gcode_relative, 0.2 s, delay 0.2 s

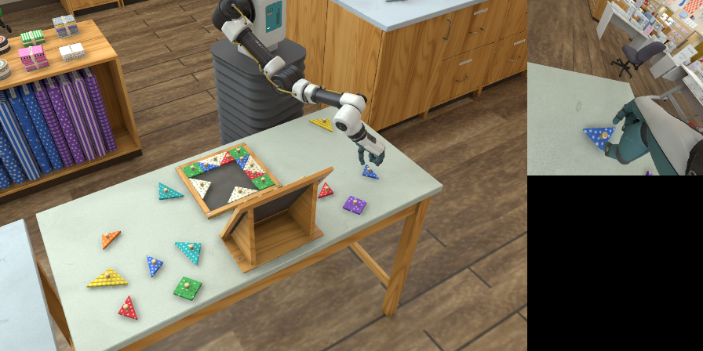R 670 -89 58, 0 0 -100, 77 64 0, 22, tips 15 21 124, 15 73 126, 7 44 74, -10 40 66, -21 40 59. Base. Camera 1375 -1219 1182, -55 48 -68, 67 74 -2

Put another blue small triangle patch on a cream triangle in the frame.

G91 G1 X-0.5 Y0.0 Z-13.5 A0.0 B0.0 C0.0 S12.8
M100 (thumb) 0.0 1.7 0.0
M100 (index) 0.0 -3.1 0.0
